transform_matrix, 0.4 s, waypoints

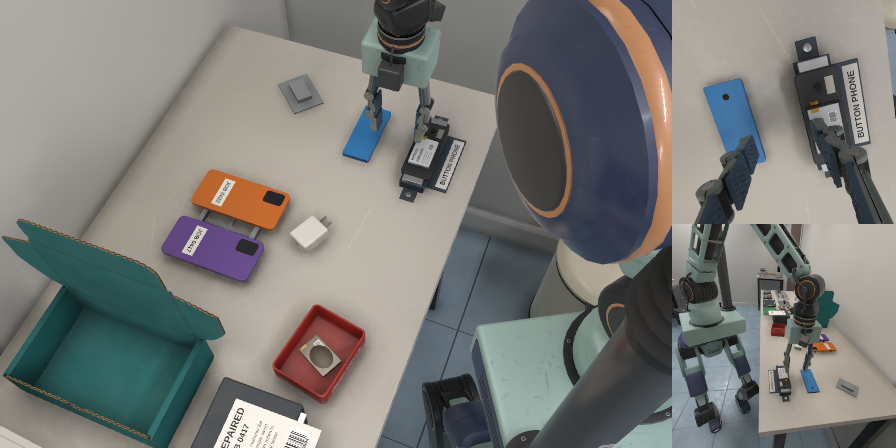R 470 197 70, 0 0 -100, -48 -88 0, 58. Base. Camera -219 337 917, 52 -2 -85, -12 -99 -5
matrix: 0.876 -0.483 0.004 0.470 -0.483 -0.876 -0.004 0.197 0.005 0.002 -1.000 0.070; gripper: 0.058
base: 0.000 0.000 0.000

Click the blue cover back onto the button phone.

matrix: 0.871 -0.492 0.007 0.508 -0.492 -0.871 -0.002 0.240 0.008 -0.002 -1.000 0.044
